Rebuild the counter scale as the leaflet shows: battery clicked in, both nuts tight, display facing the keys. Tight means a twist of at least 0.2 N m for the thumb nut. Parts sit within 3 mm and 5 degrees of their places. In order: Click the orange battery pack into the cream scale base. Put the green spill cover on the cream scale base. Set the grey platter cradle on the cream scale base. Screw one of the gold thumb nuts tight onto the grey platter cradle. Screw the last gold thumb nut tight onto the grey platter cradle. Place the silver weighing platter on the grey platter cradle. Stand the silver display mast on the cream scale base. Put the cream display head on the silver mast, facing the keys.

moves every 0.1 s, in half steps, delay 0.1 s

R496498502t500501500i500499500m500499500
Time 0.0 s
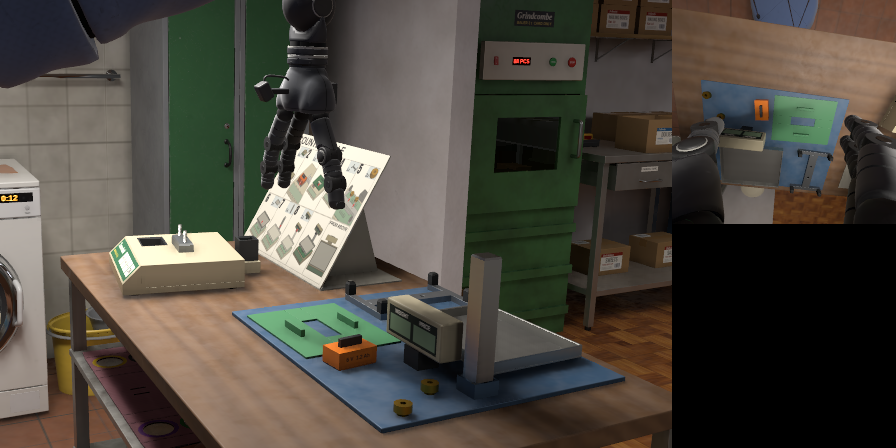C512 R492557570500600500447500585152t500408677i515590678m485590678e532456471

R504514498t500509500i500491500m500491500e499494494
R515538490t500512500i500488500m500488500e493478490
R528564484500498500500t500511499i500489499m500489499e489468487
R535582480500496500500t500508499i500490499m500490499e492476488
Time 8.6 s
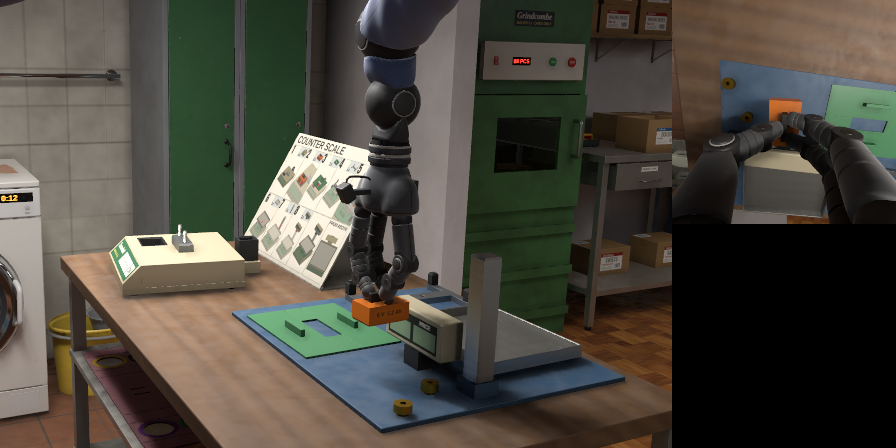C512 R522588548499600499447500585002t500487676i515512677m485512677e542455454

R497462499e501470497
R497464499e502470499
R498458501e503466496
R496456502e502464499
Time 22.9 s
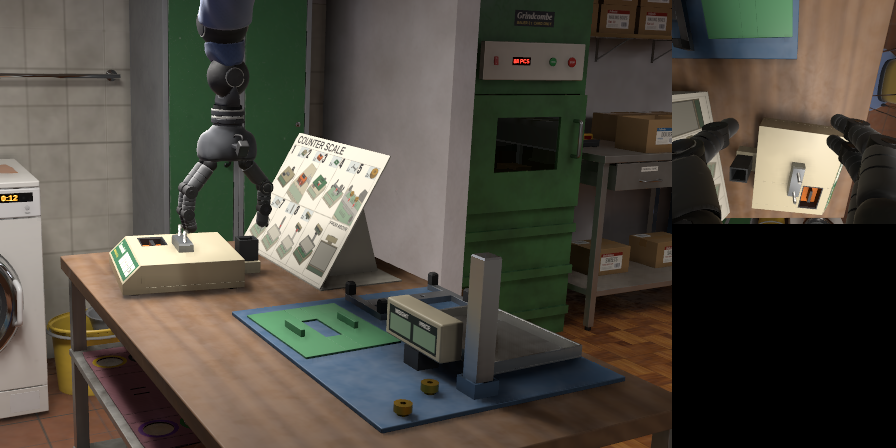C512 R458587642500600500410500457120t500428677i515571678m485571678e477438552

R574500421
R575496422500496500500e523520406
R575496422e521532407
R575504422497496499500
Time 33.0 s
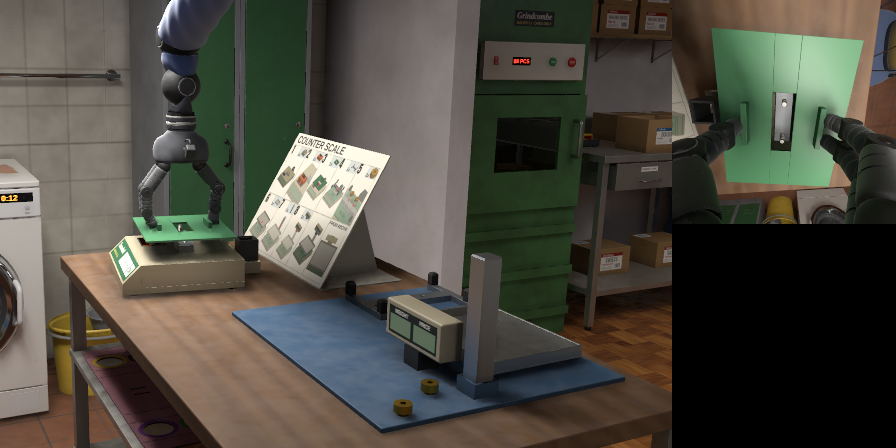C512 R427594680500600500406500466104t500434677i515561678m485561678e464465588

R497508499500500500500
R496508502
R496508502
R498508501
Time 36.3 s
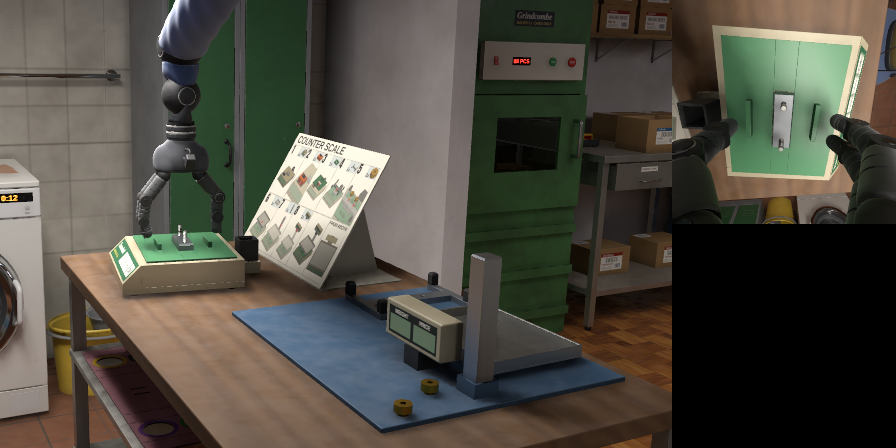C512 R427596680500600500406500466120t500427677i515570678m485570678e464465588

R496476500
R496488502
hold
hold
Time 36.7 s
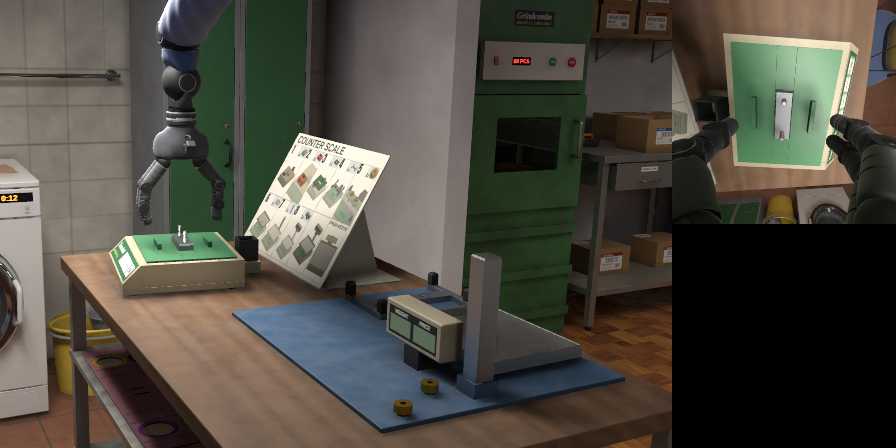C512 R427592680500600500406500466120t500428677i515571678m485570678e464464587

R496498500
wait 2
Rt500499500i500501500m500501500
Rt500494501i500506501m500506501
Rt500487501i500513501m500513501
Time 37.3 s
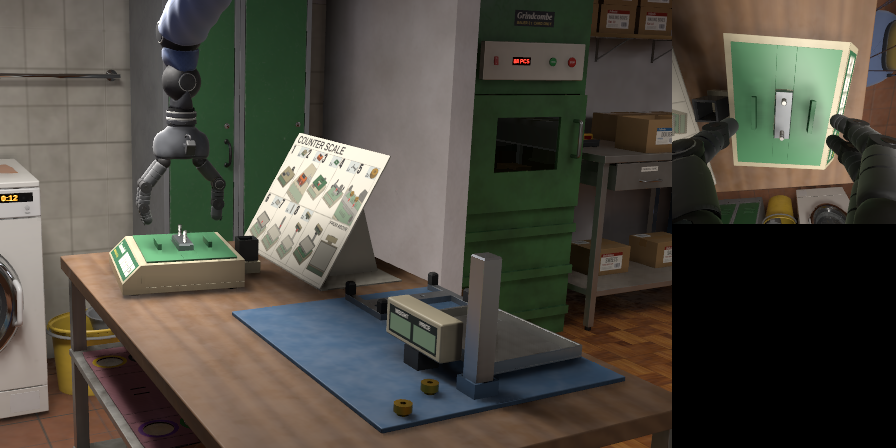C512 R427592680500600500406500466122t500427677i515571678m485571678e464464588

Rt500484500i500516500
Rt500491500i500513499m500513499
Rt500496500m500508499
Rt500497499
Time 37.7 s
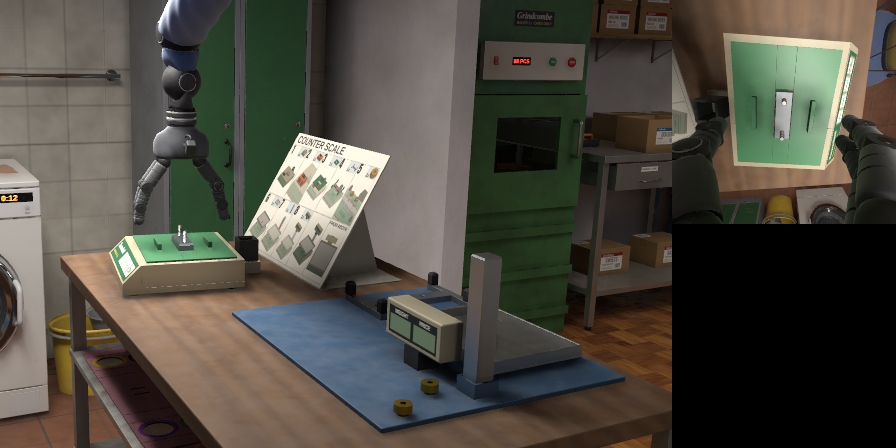C512 R427592680500600500406500466152t500411677i515590678m485588679e464464588

Rt500497499
hold
R508490494500502500500t500509500i500491500m500492500
R526478480500508500500t500513500i500487500m500488500e516484474
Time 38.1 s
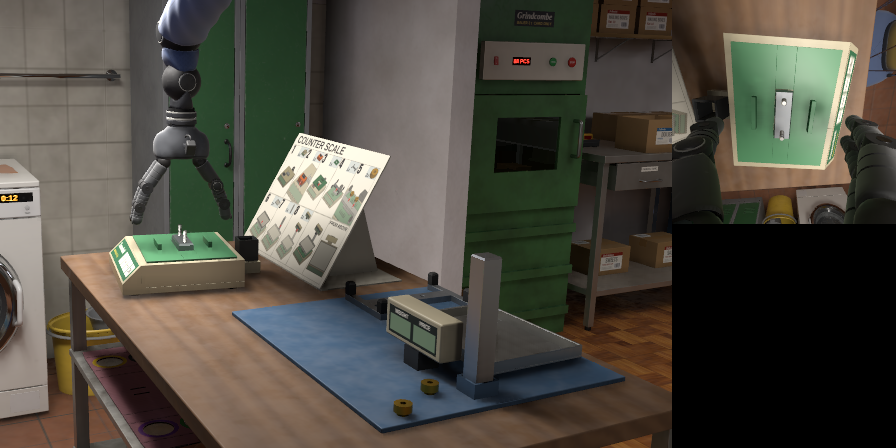C512 R427591680500600500406500466152t500409676i515590678m485590678e464463587

R548474463500518500500t500511500i500489500m500489500
R568478448500528500500t500508500i500489500m500489500
R579486438500532500500t500507500i500489500m500489500
R584490436500532500500t500506500i500489500m500489500
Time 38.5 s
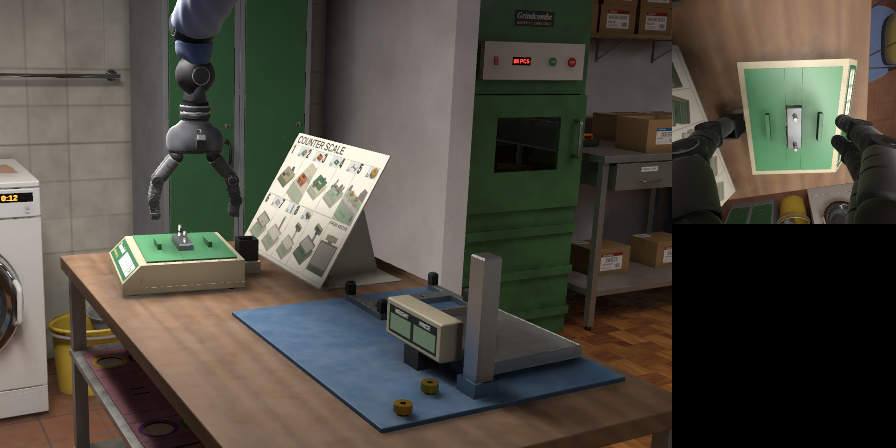C512 R436588673500600500402500478131t500422677i515576678m485576679e469461578

R585494438498532501500t500506500i500489500m500489500e532500426
R584498440497534499500t500506500i500489500m500489500e527502433
R586498444499534498500t500507500i500489500m500489500e523502435
R588498447499532498500t500508500i500489500m500489500
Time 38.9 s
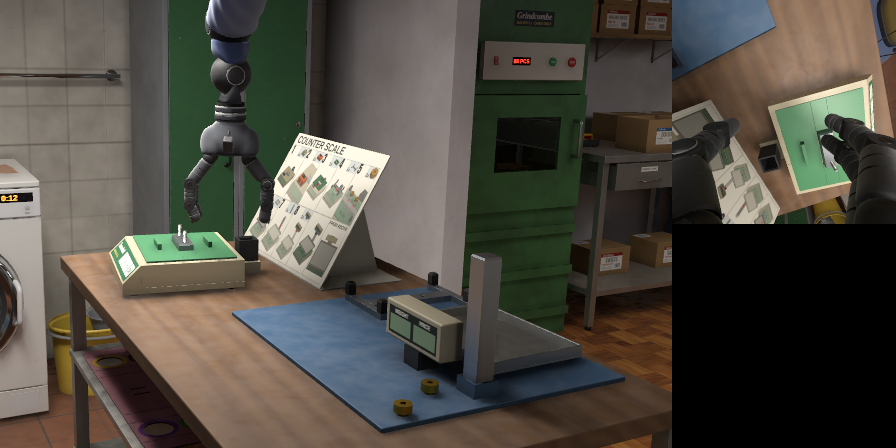C512 R455587660499600500400499502108t500431677i515561678m485562678e477461561

R591496450500532500500t500509500i500489500m500489500
R594498456500534500500t500509500i500488495m500489495
R597498461499534498500t500509499i500488489m500488489
R598498467499532498500t500509499i500487483m500487483
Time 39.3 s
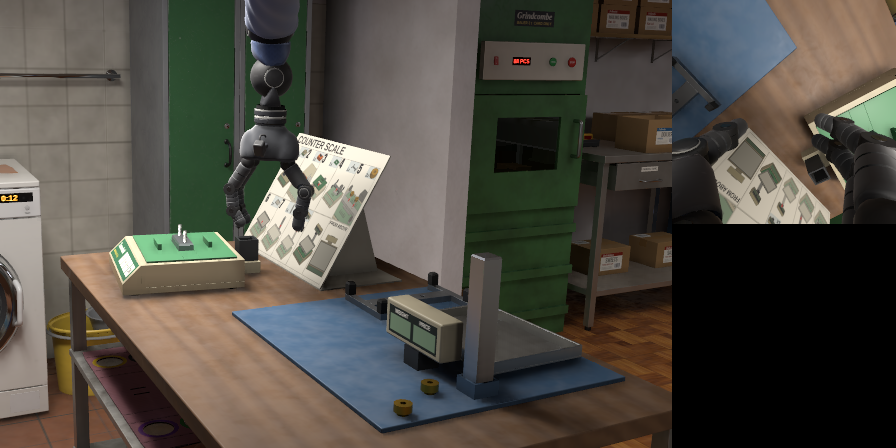C512 R478587648499600500405499530080t500443677i515544675m485545675e482462545

R599496475499532498500t500509498i500496492m500495492e505504482
R603496478499534498500t500512490i500497493m500496493
R602496485499532498500t500512486i500498497
R603500487499532498500t500511488i500499499m500500499
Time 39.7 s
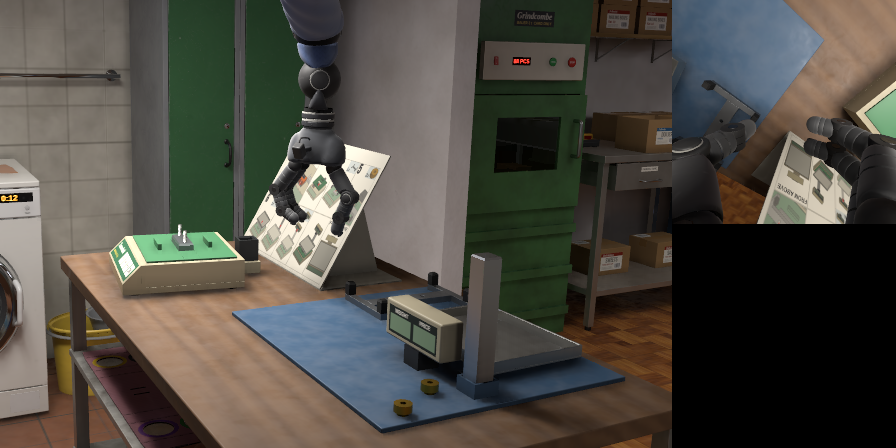C512 R501586642499600500415499552055t500457670i515535662m485535662e482463542

R603504491501534497500t500506500i500497498m500497498
R601514492500534496500t500496505i500500499m500500499
R596530495498532496500t500499499i500500499
R589546494498532496500t500502495i500499500m500499500
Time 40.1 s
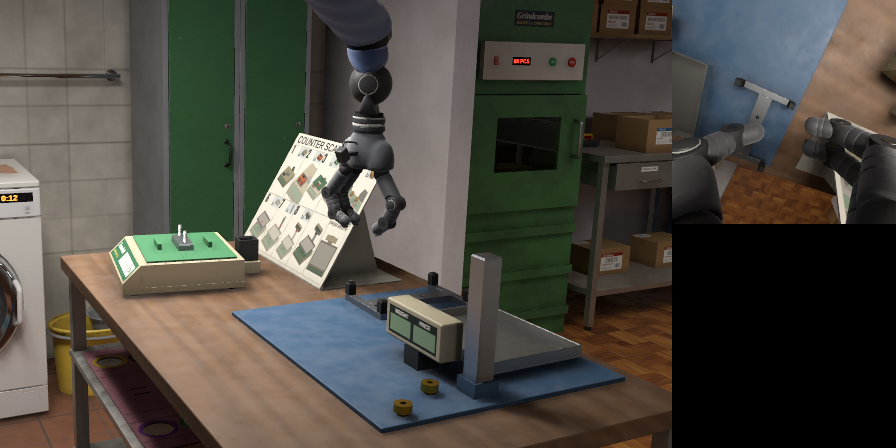C512 R523589640499600500430500572049t500462667i515533660m485533660e481469547

R573566495500532496500t500505496i500497499m500497499
R556580497500532496500t500501496i500501500m500501500
R535584498500528496500t500500497i500501500m500501500e475570553
R515574499500518496500e478560546
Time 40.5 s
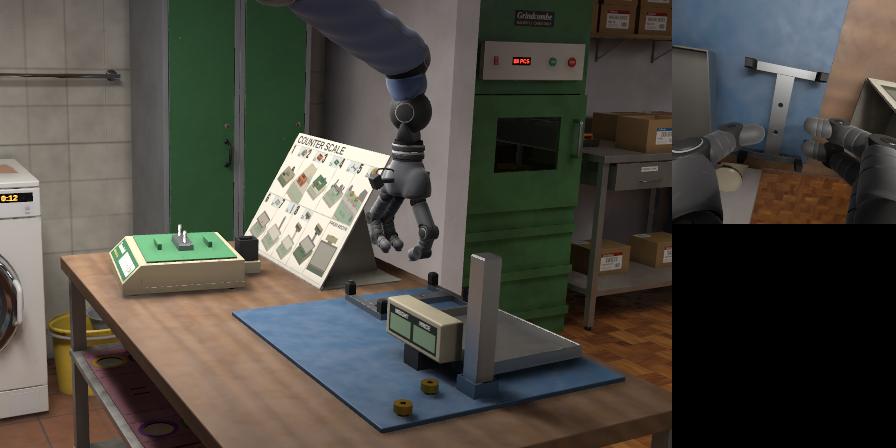C512 R539604639499600499449500586045t500465660i515533660m485533660e477482558

R504554500501508497500e480548532
R498532501501502497500
R497518499
R496506500
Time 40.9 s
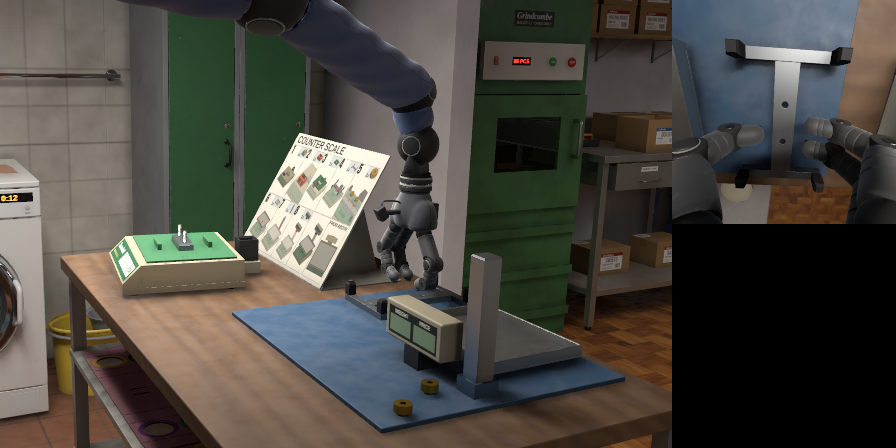C512 R541615639500600500455500589046t500465659i515533660m485533660e475488561

R496502500
hold
hold
hold
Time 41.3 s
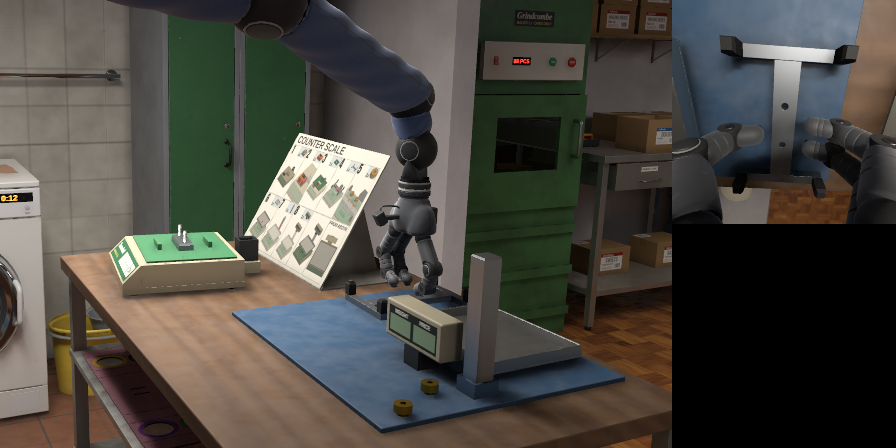C512 R541616639500600500454500589046t500465659i515533660m485533660e475488561

hold
hold
hold
R496494500
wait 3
R495500498
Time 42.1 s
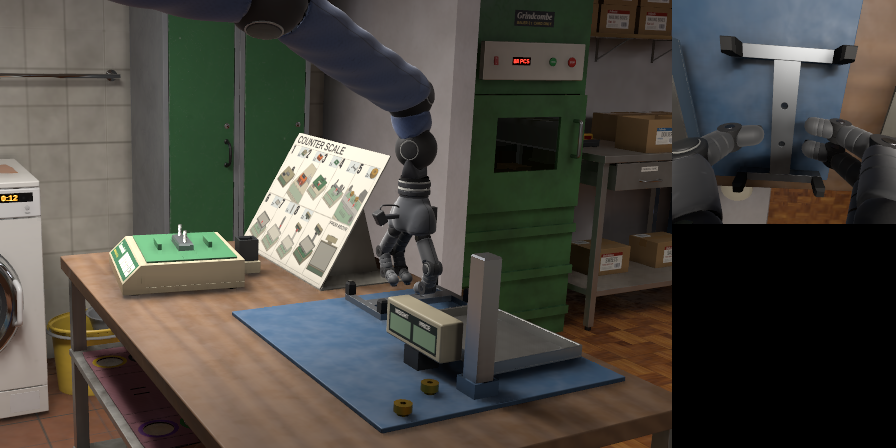C512 R541616639500600500454500589046t500465659i515533660m485533660e475488561

R495504498
R495508498502500499500
R495508498
R496508497
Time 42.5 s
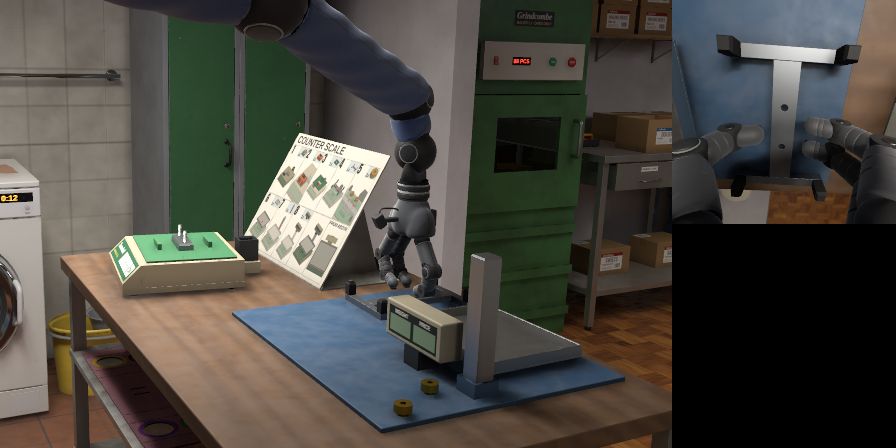C512 R540618639501600500454500589046t500465659i515533660m485533660e475489560

R496506500
R496508500
R496508500
R497508499
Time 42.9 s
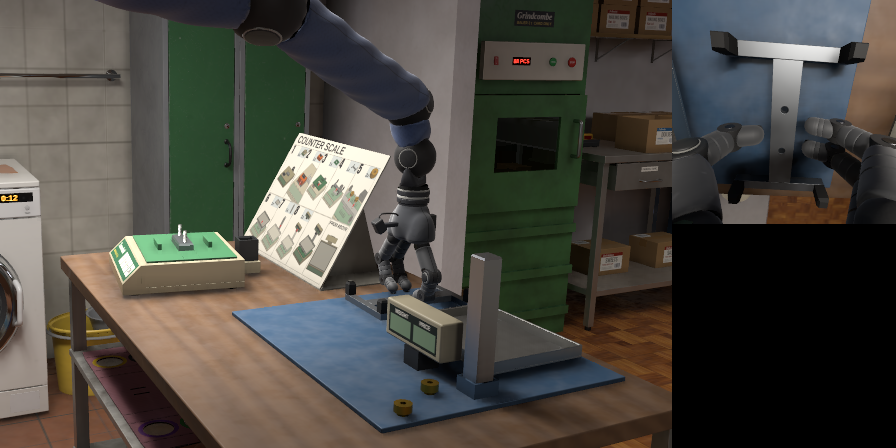C512 R540620639501600500454500589046t500465659i515533660m485533660e475491561

R497506499
R497506499
R496506500
R496506500
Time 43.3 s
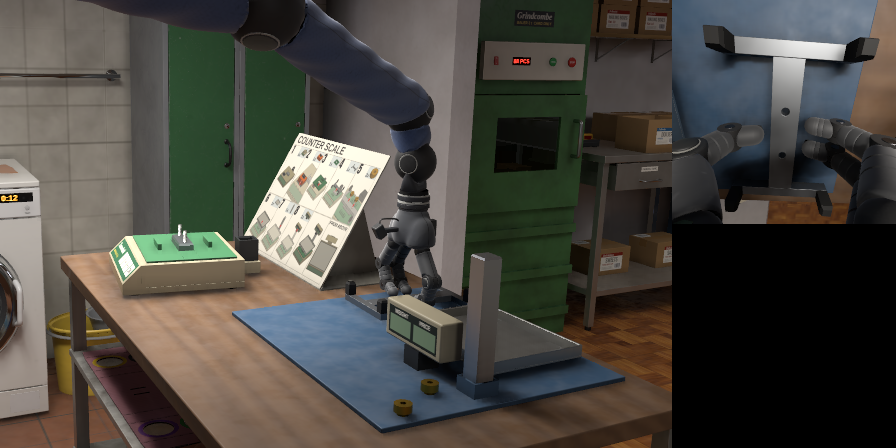C512 R541622639501600500454500589046t500465659i515533660m485533660e474492561

R496506500
R496496500i500501501
Rm500501501
hold
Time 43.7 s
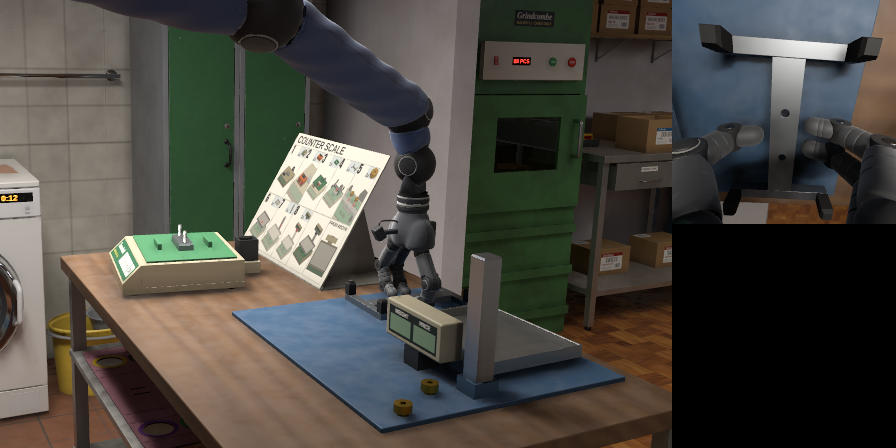C512 R540622639501600501454500589046t500465659i515534660m485533660e474493562

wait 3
Rt500502500i500497500m500497500
Rt500504500i500495500m500495500
Ri500495500m500495500
Rt500506500i500495500m500495500
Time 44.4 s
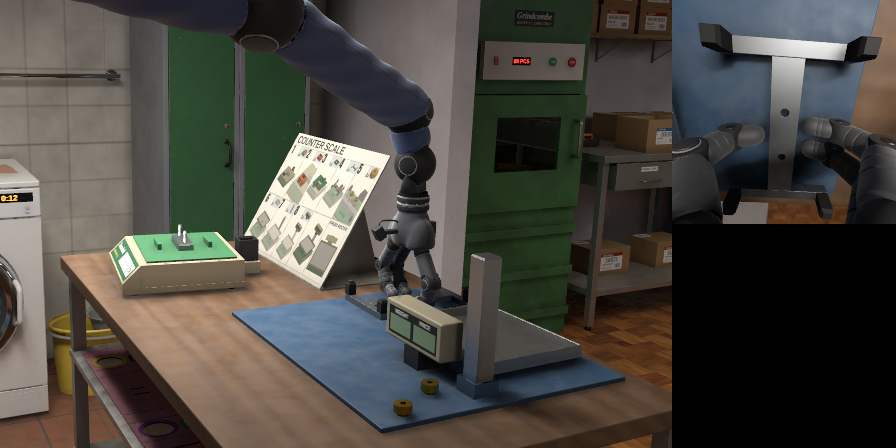C512 R540623639501600501454500589040t500467659i515530660m485530660e474493562

Ri500495500m500495500
Rt500504500i500495500m500495500
Rt500503500i500495500m500495500
R496498500t500498500i500499500m500495500
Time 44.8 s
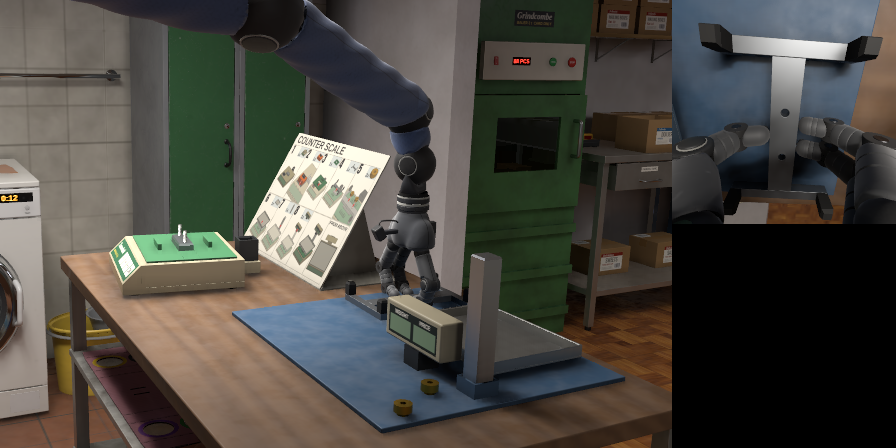C512 R540623639501600501454500589031t500472659i515525660m485525660e474493562

Rt500503498i500497499m500497499
R496500497t500509495i500493496m500493496
R496502497t500515493i500489495m500490495
Rt500513494
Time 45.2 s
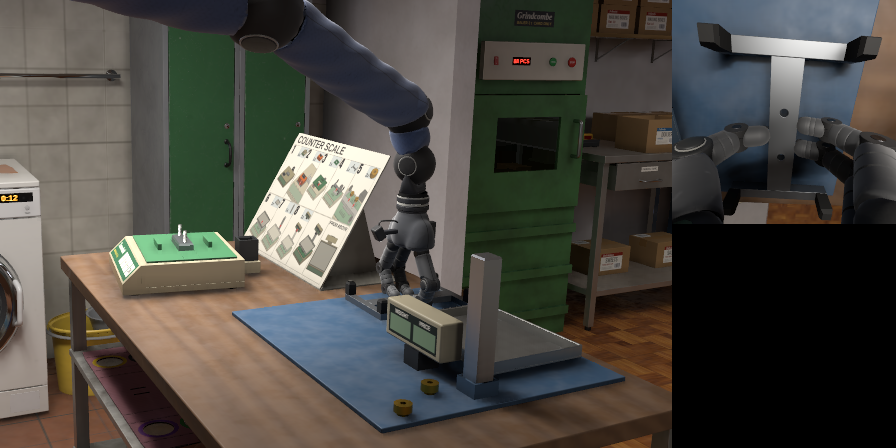C512 R540623639501600501454500589028t500473658i515523659m485523660e474493562

Rt500514494i500488496m500488496
hold
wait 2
R496470500
R495438498
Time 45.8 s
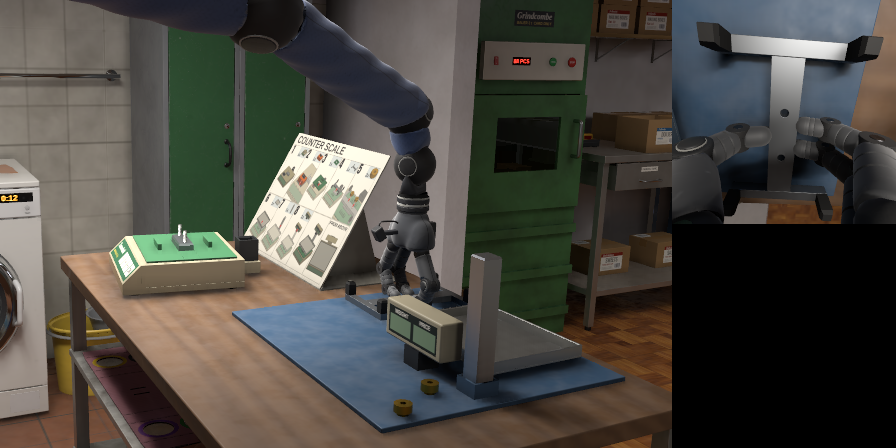C512 R540622639501600501454500589026t500474658i515522660m485522660e474492561

R495406498500490500500
R488392499498478501500
R479384502498470501500
R467388505500468500500e515428481
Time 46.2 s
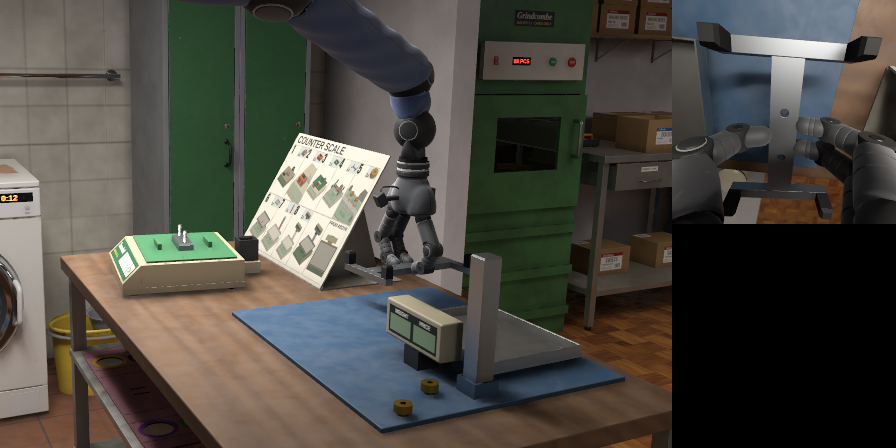C512 R539604639501600500445500584026t500474658i515522660m485522660e478482555

R448402503498468501500e512434479
R429416506499468503500e508442476
R411438509499468503500
R397458509499468503500
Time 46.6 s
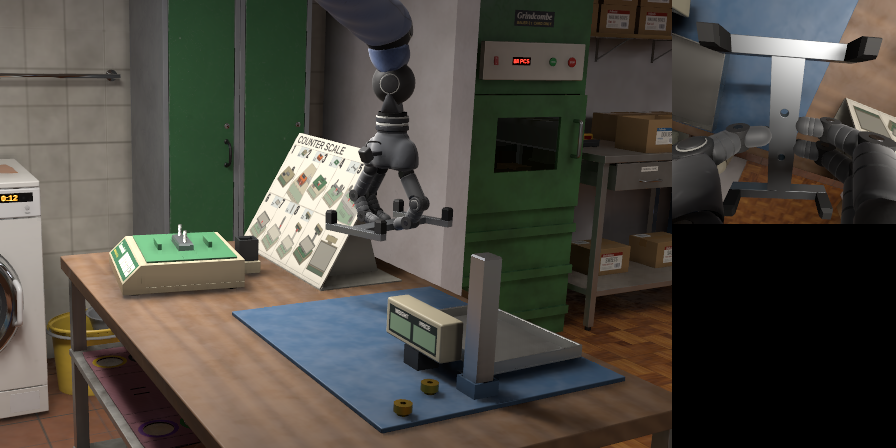C512 R525584640502600500425501567026t500474658i515522660m485522660e482463544

R388480509499468503500
R389494510499468503500
R388504513499468503500e499498503
R390508517498468501500e496496515
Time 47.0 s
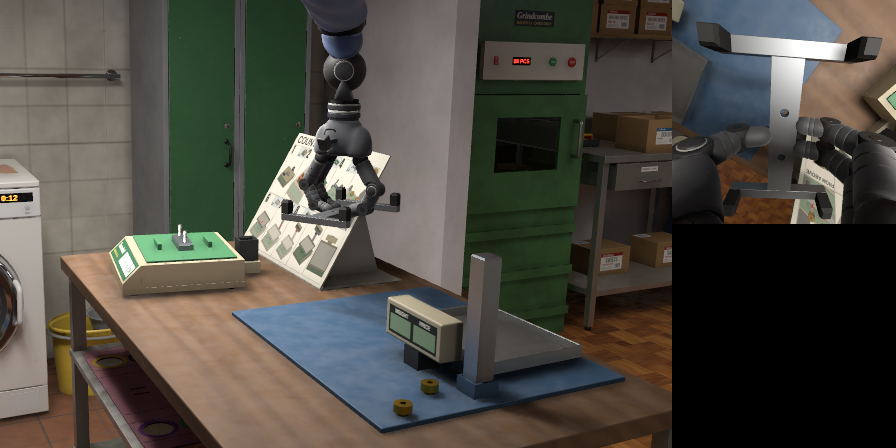C512 R502583642501600500412501547026t500474658i515522660m485522660e483461540

R391508523498468501500e495500525
R391508527499468503500e495504527
R393510533499468503500e492506538
R396510538501468502500
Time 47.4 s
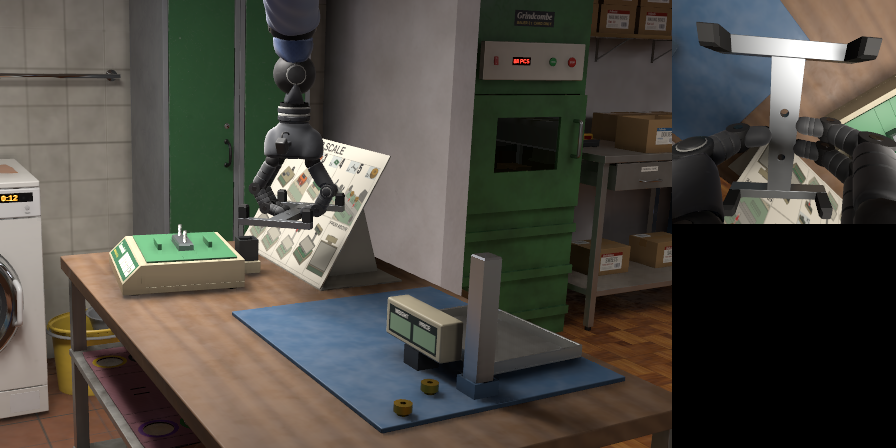C512 R480585647501600500403501525026t500474658i515522660m485522660e481460546

R397510544501468502500
R401508549500468500500
R402510555498468501500
R406508558499468503500
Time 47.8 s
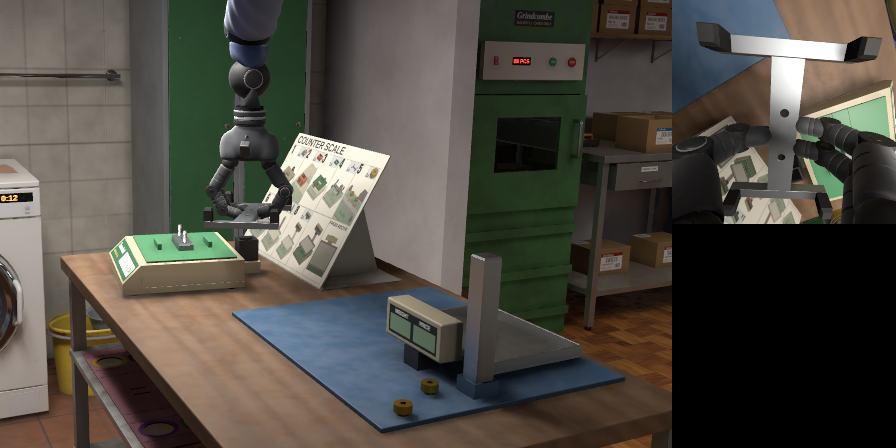C512 R459588657501600500400501501026t500474658i515522660m485522660e477462559

R410508561501468502500m500488494
R412510562500470500500
R413514563500470500500e461502584
R415514562500470500500
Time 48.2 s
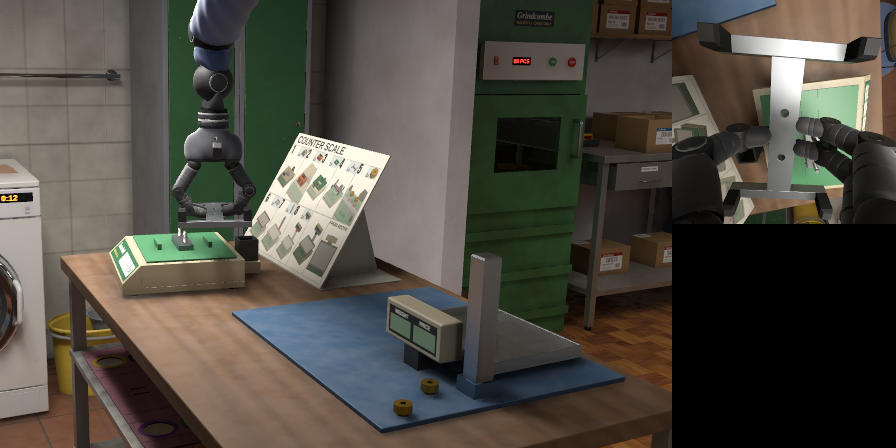C512 R440592671500600500402500478026t500474658i515522660m485522660e470463576

R427514552500476500500
R441516538500486500500
R462514523503494501500
R479510512
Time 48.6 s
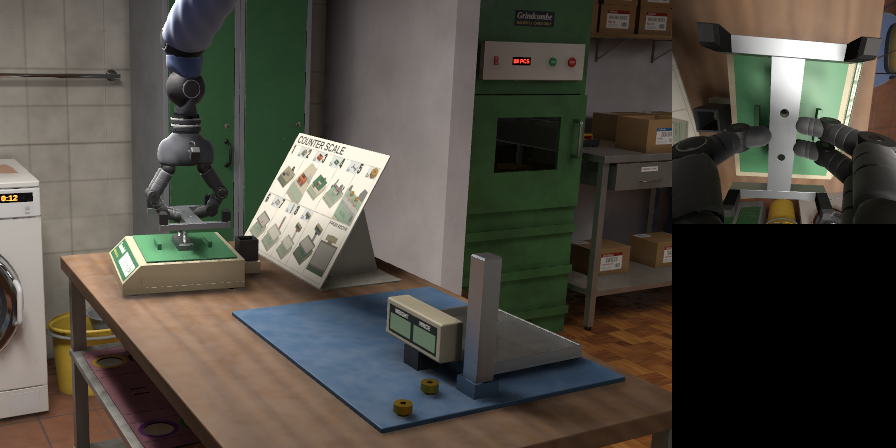C512 R428595679501600499406500466026t500474658i515522660m485522660e465465586

R492504506
R495500503500500500500
hold
hold
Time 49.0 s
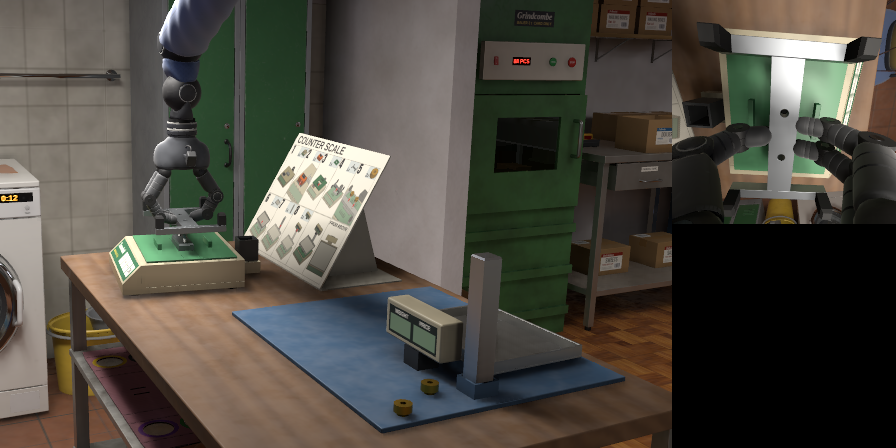C512 R427597680500600500406500466026t500474658i515522660m485522660e463467588

hold
hold
R498498501
R498498501499500498500
R498498501
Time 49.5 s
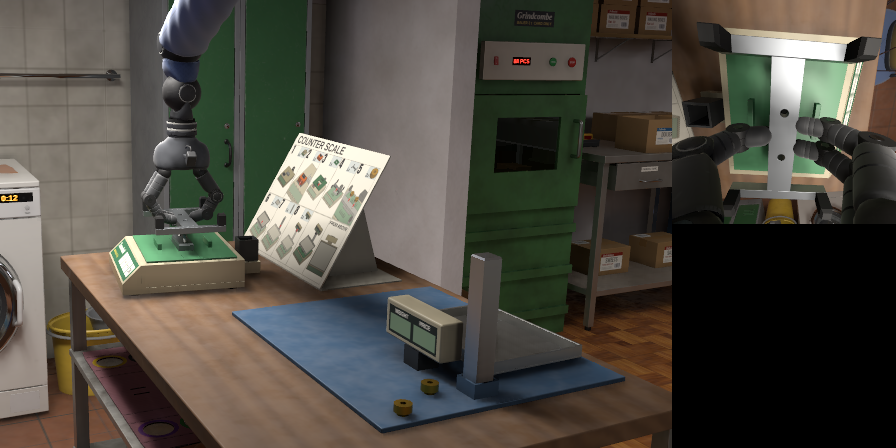C512 R427597680500600500406500466026t500474658i515522660m485522660e463467588

Rt500513495i500488494
hold
hold
R497498499501500502500
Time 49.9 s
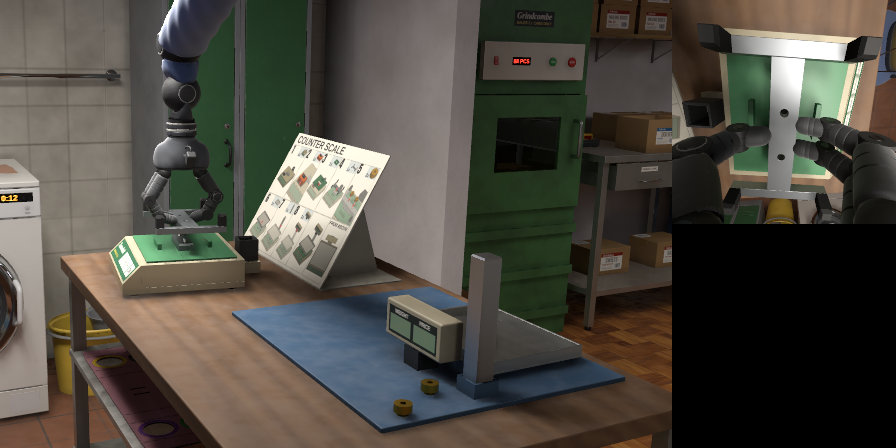C512 R427597680501600500406500466026t500474659i515522659m485522660e463467589

R496500497502498504500
R498502496
R496506497
R496508500
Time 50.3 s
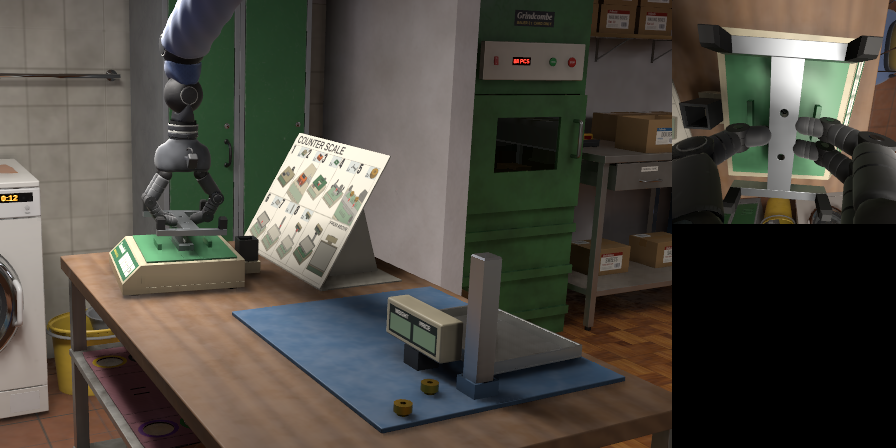C512 R427598680499600500406499465026t500473659i515522659m485522660e464468587

R496508502
R496508502
R496508500
R497506499
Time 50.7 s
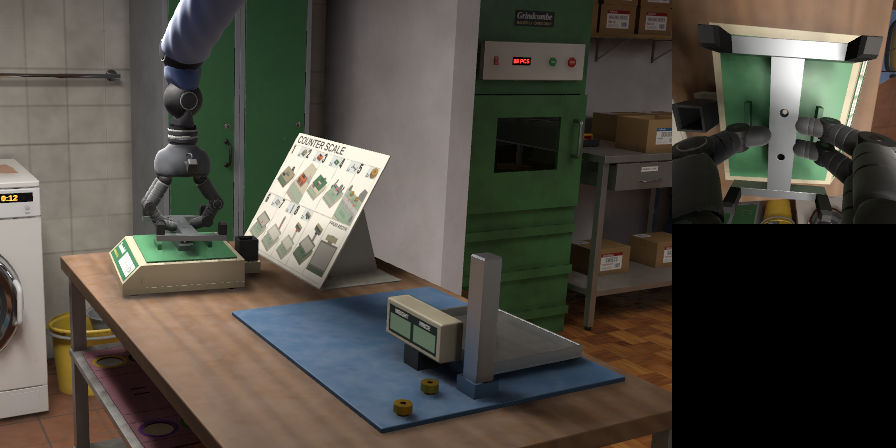C512 R427601680499600500406499465026t500473659i515522659m485522660e464470588

R498506501
R498506501
R498508501
R498508501
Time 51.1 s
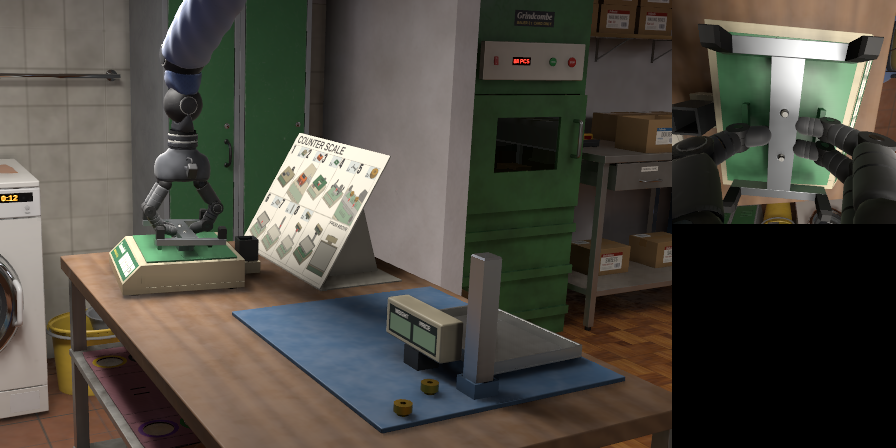C512 R427603680499600500406499465026t500474659i515522659m485522660e464471588

R497508499
R497508499
R498508501
R498496501
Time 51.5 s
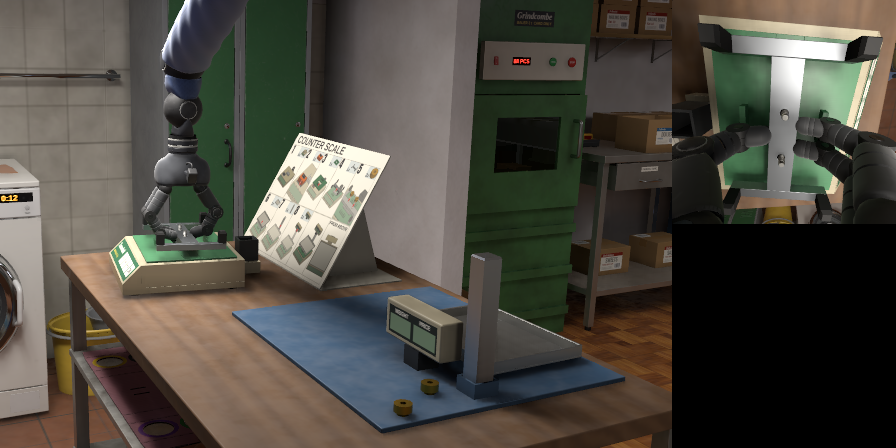C512 R427605680499600501406499465026t500474658i515522659m485522659e463473588

hold
hold
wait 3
Ri500489495
R497500499t500506497i500494498m500494497
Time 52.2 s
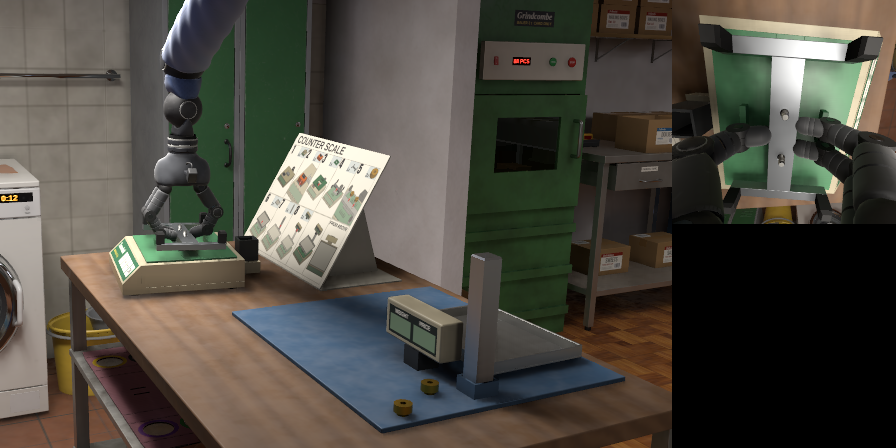C512 R427605680499600501406499465026t500474659i515522659m485522660e463473588

Rt500499500i500499500m500499500
Rt500498500i500501500m500501500
R498496501t500497500i500503500m500503500
R498492501t500497500i500504500m500504500
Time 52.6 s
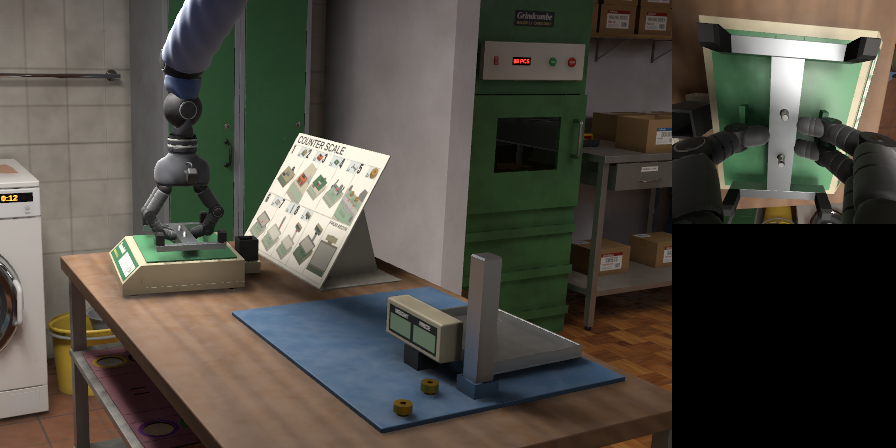C512 R427605680499600500406499465030t500471659i515524660m485524660e463473588

R498486501t500493501i500508500m500509500
R496474500t500496500i500507500
R496464500m500505500
R496456502
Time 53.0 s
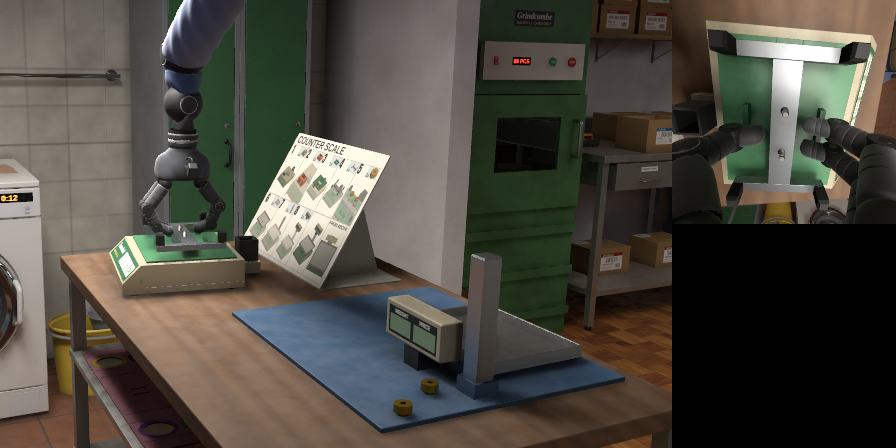C512 R427600680499600501406499465044t500466659i515532660m485532660e464470587

R498454501
R498466501
R496478502
hold
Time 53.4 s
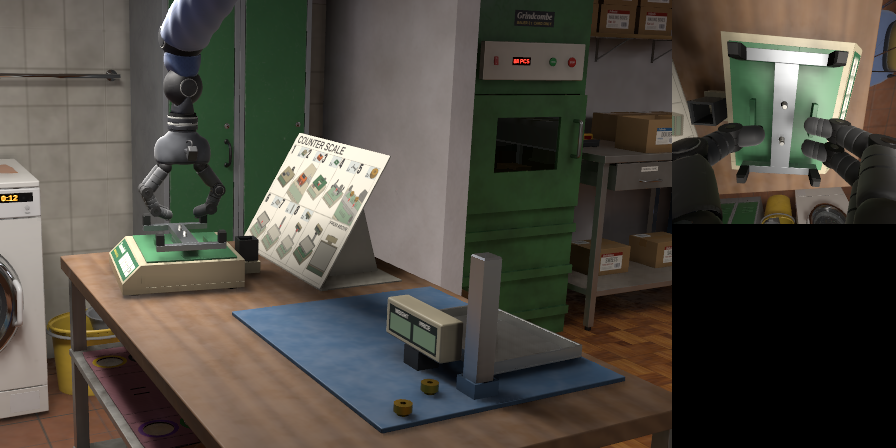C512 R427593680499600501406499465044t500466658i515532660m485533660e465466586

hold
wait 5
Rt500498503i500502503m500502503
Rt500489511i500515512m500514512
Rt500470519i500535519m500535519
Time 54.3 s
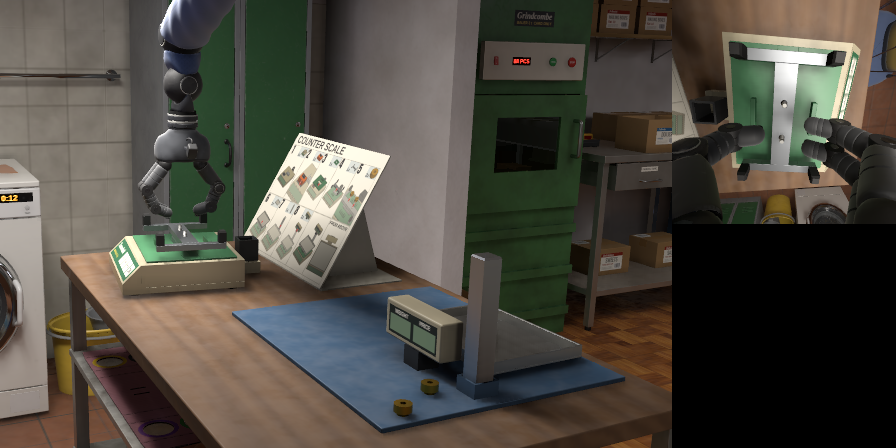C512 R427593680499600500406499465045t500465659i515533661m485533661e465466586

Rt500454515i500543514m500543514
Rt500458506i500535506m500535506
Ri500518500m500518500
Rt500489497i500511498m500512498
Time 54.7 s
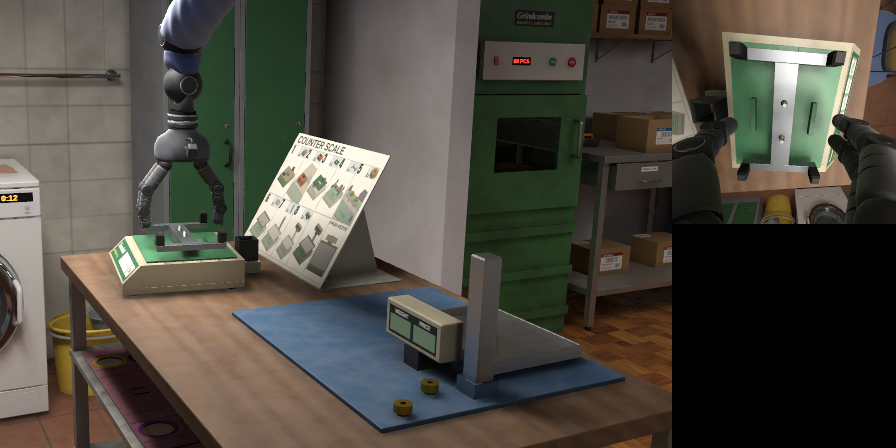C512 R427593680499600500406499465145t500414678i515582680m485582680e465466586

Rt500496499
hold
R501486493t500509500i500491500m500491500
R508466480500496500500t500512500i500488500m500488500
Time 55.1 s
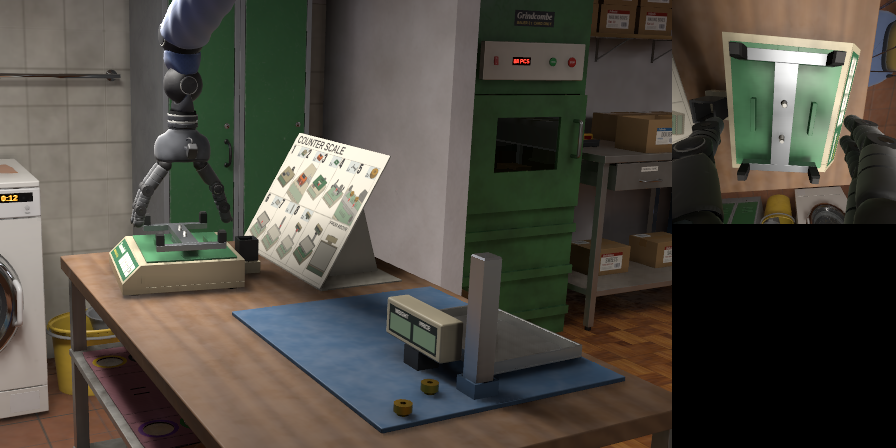C512 R427593680499600500406499465152t500408677i515589678m485590678e465465586

R522454460500492500500t500511500i500489500m500489500
R539458434500488500500t500509499i500489499m500490499e533460437
R550470417500486500500t500507500i500489500m500489500
R552482412498486501500t500506500i500489500m500489500
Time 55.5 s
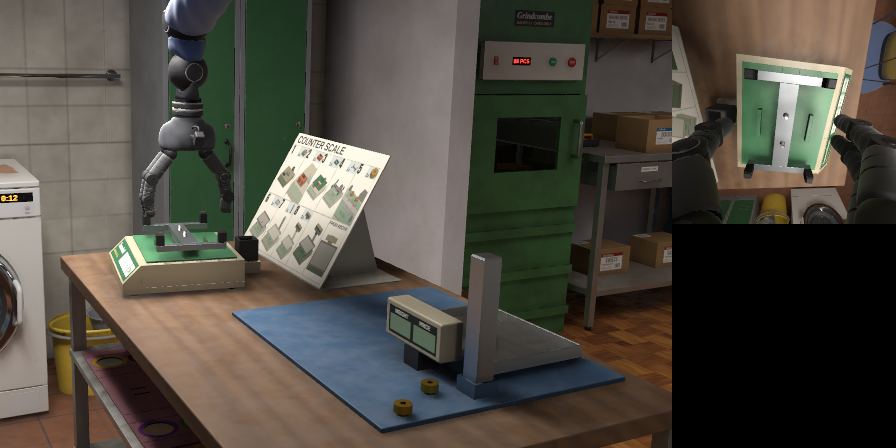C512 R434584669499600501409500459126t500424677i515572678m485573678e472457572

R551490410498486501500t500506500i500488500m500488500
R552494412500484500500t500507500i500488500m500489500
R554496411500484500500t500508500i500488500m500489500e530486407
R551498410498486501500t500508500i500488500m500488500e523484412
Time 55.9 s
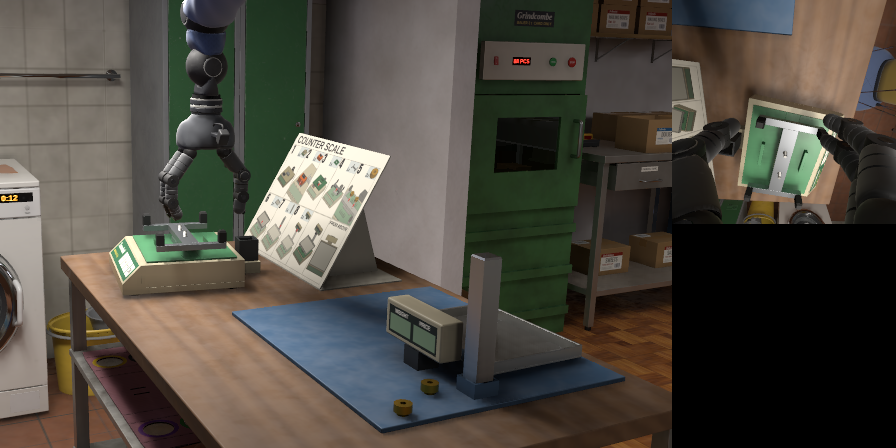C512 R445583650499600501414500449103t500432677i515557678m485559678e479454552

R552496412497486499500t500509500i500488500m500488500
R553498409497486499500t500509500i500488500m500488500
R554496411500486500500t500510500i500488500m500488500
R553498409500486500500t500509500i500488500m500488500e512492407
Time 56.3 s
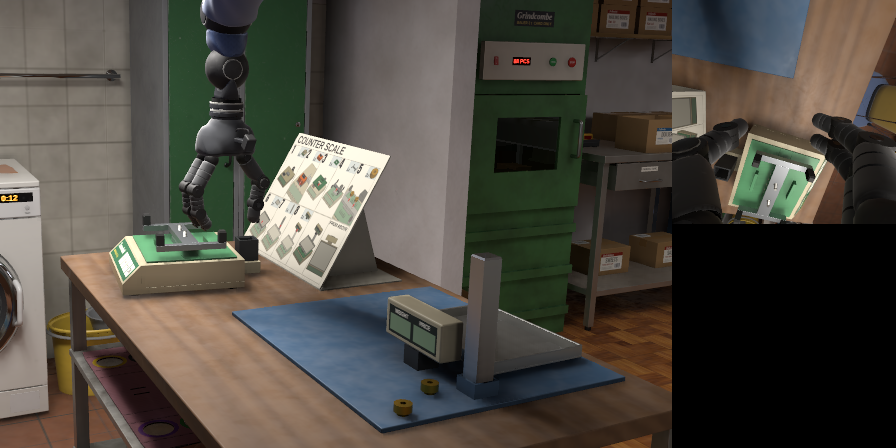C512 R456583633499600500419500441081t500442677i515545678m485546678e482451538

R552498412500486500500t500510500i500488500m500488500e506488414
R552496412497484499500t500511500i500489500m500488500
R552498412497484499500t500512500i500495500m500495500
R554496411500486500500t500512500i500496500m500495500
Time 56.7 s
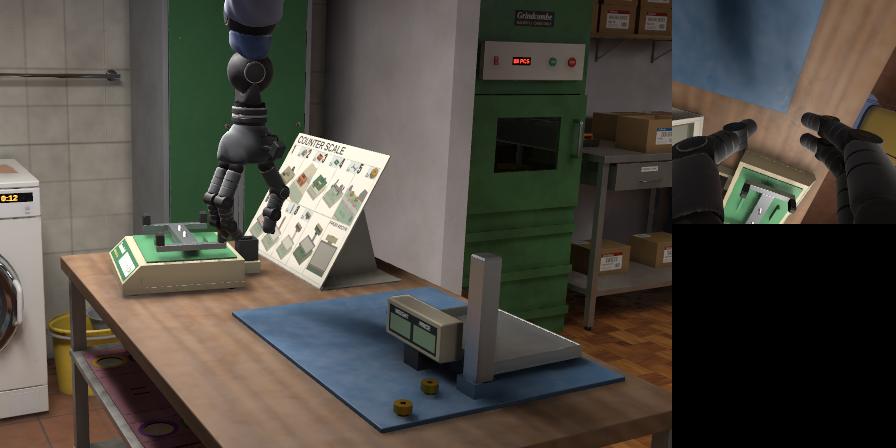C512 R469583611499600500428500431051t500456677i515529678m485530678e484448512

R553498409500486500500t500513500
R551498410499486498500t500503499i500497499m500496499e492494412
R552498412499486498500t500509497i500492498m500491498e489490419
R552496412499486498500t500504499i500499500m500498500
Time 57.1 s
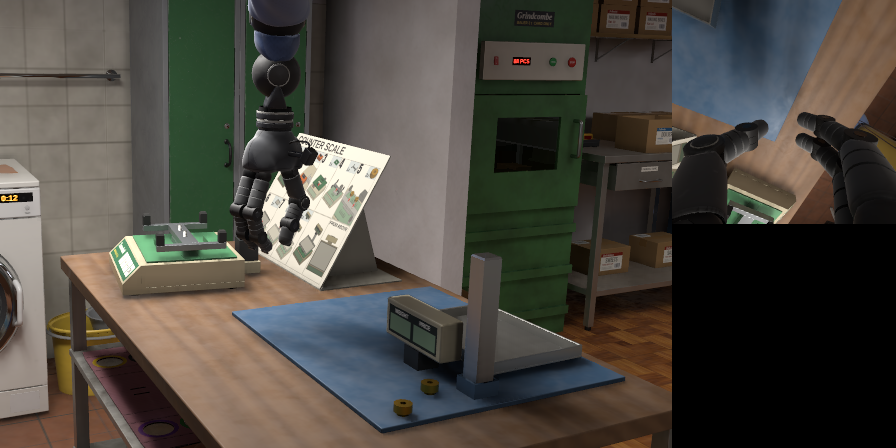C512 R482583591500600500435500424036t500467677i515526678m485526678e483447492

R554496411500486500500t500510498i500495499m500495499
R553496409500484500500t500500501i500504501m500504501
R553498409497484499500
R552498412497486499500e481520425
